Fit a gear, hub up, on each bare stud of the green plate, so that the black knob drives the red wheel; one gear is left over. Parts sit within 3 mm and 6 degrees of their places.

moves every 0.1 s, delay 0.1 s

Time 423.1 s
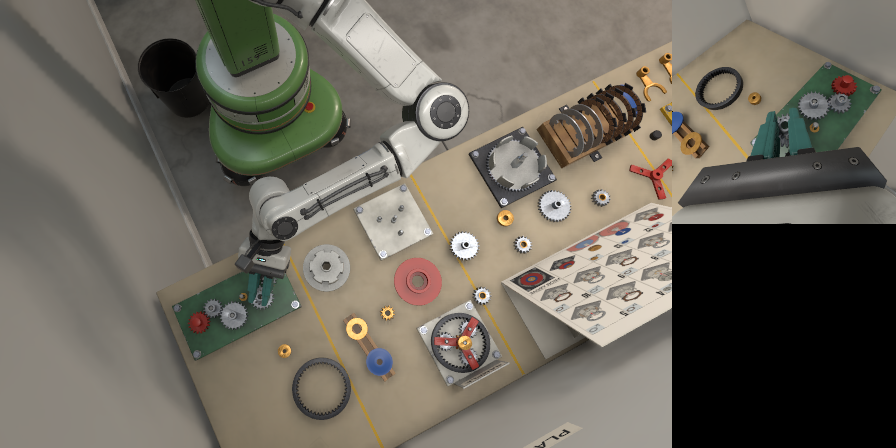C577 R462746262481565426403500525018e547689341

hold
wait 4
R501499500
hold
hold
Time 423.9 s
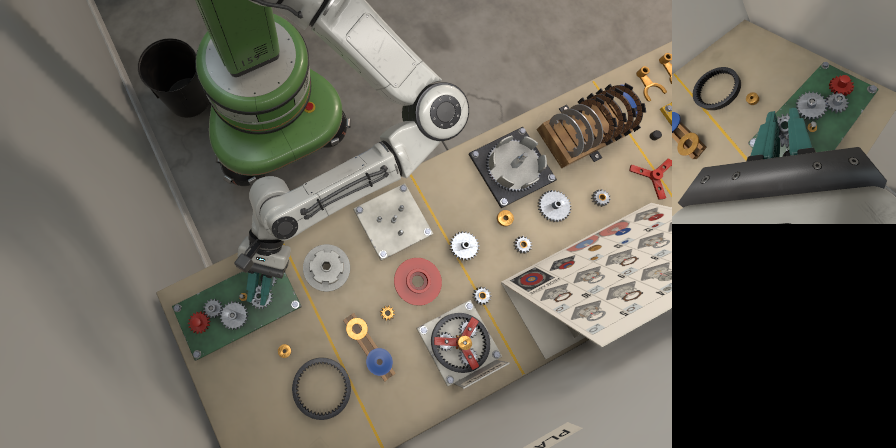C577 R462746262481565426403499525018e547689341

hold
R500505501499500500500
R500510501
R500512501
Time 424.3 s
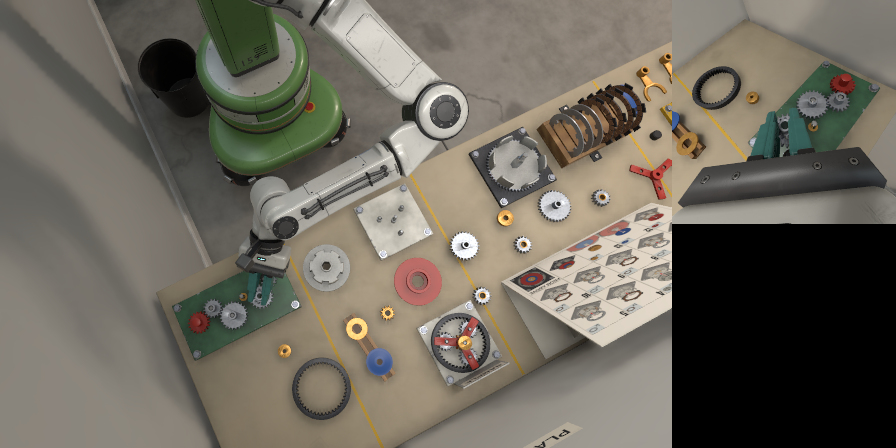C577 R462747262481564426403499525018e547690341

R500511500
R499511500
R500511501500500499500
R500510501e497508503
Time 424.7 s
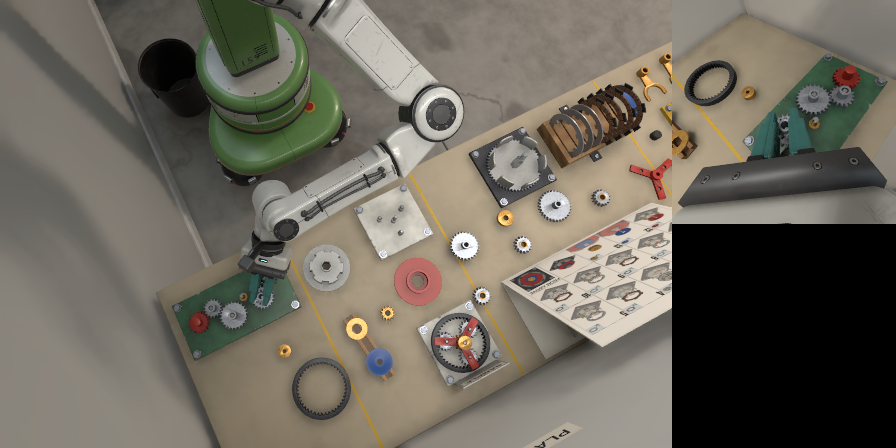C577 R462753262481564426403500525018e546693342

R500509500e498507504
R500505500
hold
hold
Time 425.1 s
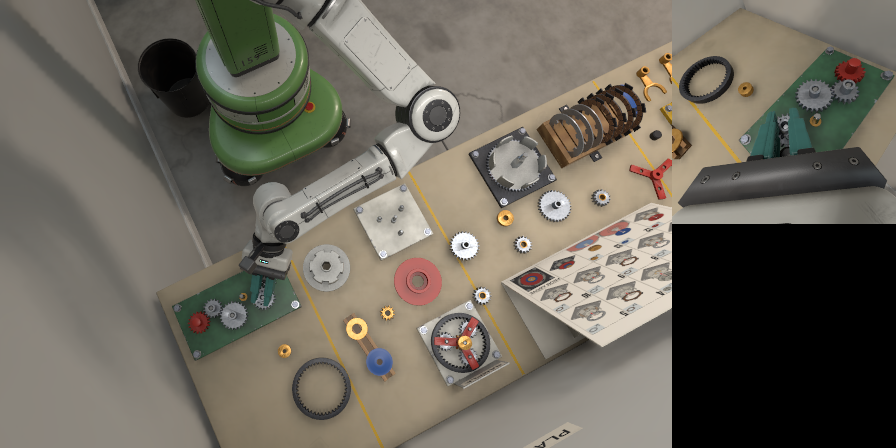C577 R462756262481564426403500525018e545695343

R500500500500500500514
hold
hold
hold
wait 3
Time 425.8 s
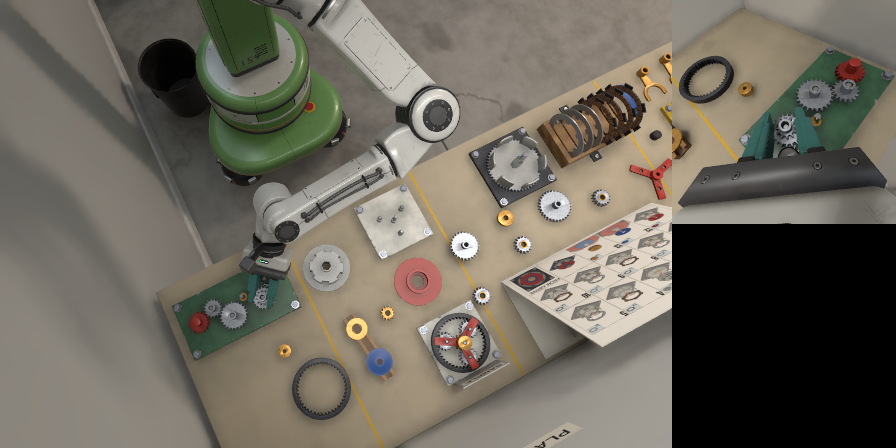C577 R462756262481564426403500525032e545695343

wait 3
R503489501500499500500
R509480503500497500517
R526478507500493500500
R543482510500489500500e521493529
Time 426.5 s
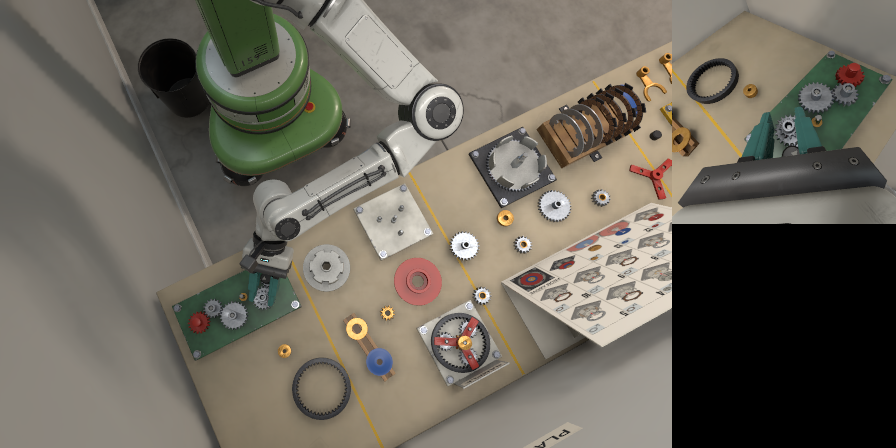C577 R464752263482564425403500523032e546693344

R553487512499486500500
R555492514499485500500
R556495514499485500500
R556496514499485499500
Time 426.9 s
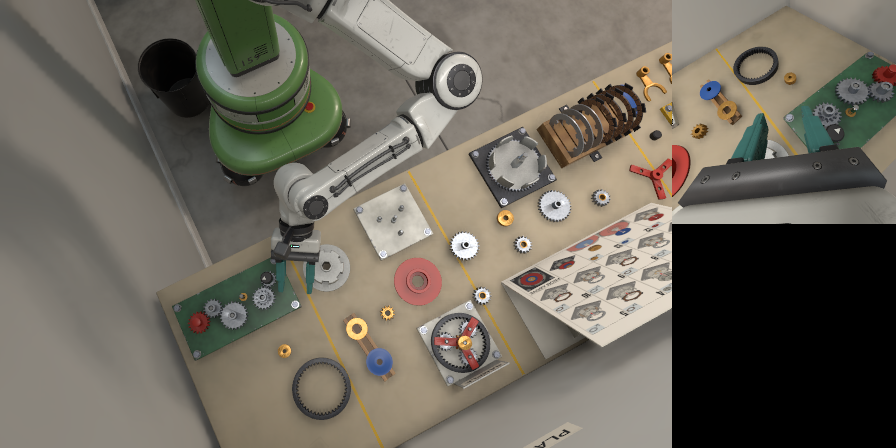C577 R485746268497563423400500504049e555690359

R556497514500485499500e512497538
R556498514500484500500
R556499515499484500500
R555500515499485499500
